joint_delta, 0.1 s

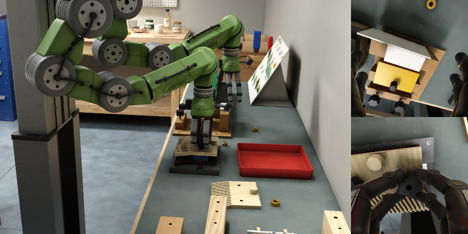R joints -39 -34 89 51 130 135 -96, 367 31 90, 0 -1 -100, -9 -100 1, 9, tips 20 -12 145, 18 14 146, -18 13 145, -18 -14 145. L joints 30 -16 84 46 61 -149 140, 443 406 144, 0 0 -100, 32 -95 0, 126, tips 18 74 147, 18 -74 147, -18 -74 147, -18 74 147. Torso joints 775. Base. Camera 444 -1295 620, -11 94 -32, 99 12 1

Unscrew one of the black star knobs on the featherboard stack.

R500501500500500501502491t499500499i500495498m500497498r500504498 L500500499500500500500500 B500500500
